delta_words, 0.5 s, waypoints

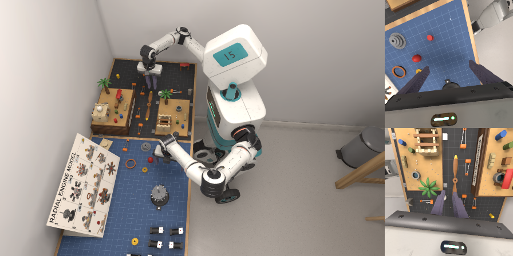R -191 1145 995, 0 100 0, -98 0 18, 24. L -68 1235 527, 0 100 0, 97 0 -24, 128. Base. Camera 1314, 4 85 53, 100 -4 0

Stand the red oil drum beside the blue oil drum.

R right 1 away 1 tipaway 0 L away 1 tipaway 0 B478503361
